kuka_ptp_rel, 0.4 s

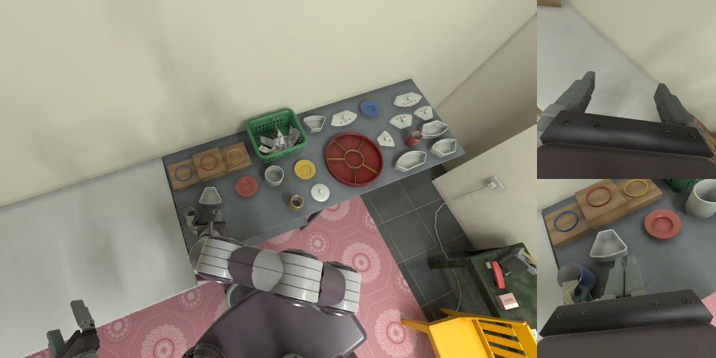R joints -46 46 43 79 89 -49 161, 458 -22 117, 64 -42 -64, -51 -86 5, 6. L joints 67 -2 76 96 -57 -67 -152, 362 461 285, 93 22 -29, 31 -90 31, 94. Torso joints 837. Base. Camera 183 -38 1092, 28 -22 -93, -53 -85 4

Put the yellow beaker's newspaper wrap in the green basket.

R: PTP_REL {A1 1.07, A2 -14.66, A3 -2.89, A4 10.66, A5 5.01, A6 0.05, A7 -9.16}
R: GRIP(0.0)
L: PTP_REL {A1 -0.05, A2 -0.07, A3 0.01, A4 0.06, A5 0.05, A6 0.00, A7 -0.03}
